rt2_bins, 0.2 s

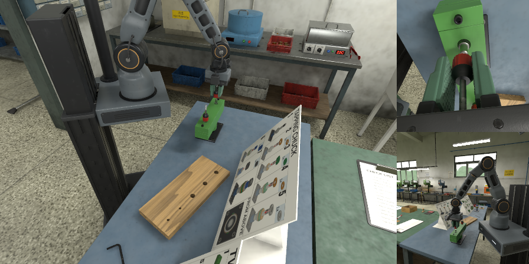R 387 -76 164, -1 0 -100, 81 -58 -1, 22. Base. Camera 80 -898 645, 21 75 -63, 97 -26 1

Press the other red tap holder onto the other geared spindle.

0 128 128 126 128 128 129 252 128 128 128
